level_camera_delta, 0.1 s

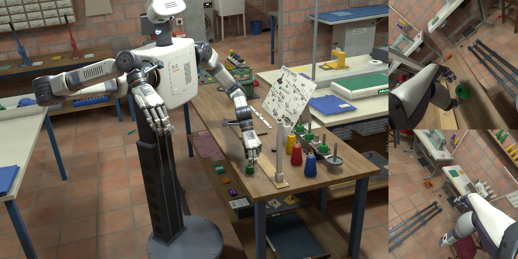R -170 500 1084, 0 100 0, 59 0 -81, 96, tips 15 -12 123, 21 106 124, 4 106 125, -13 107 122, -28 104 102. L 173 908 1481, 0 100 0, -22 0 97, 51, tips 14 -14 124, 24 -80 125, 7 -80 126, -10 -40 66, -21 -39 59. Base. Camera 976, -4 44 90, 100 10 0

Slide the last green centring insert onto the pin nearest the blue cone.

R500500500t500500500 L500509501500500500499t500501500i500499500m500500500r500500499l500500500 B500500500
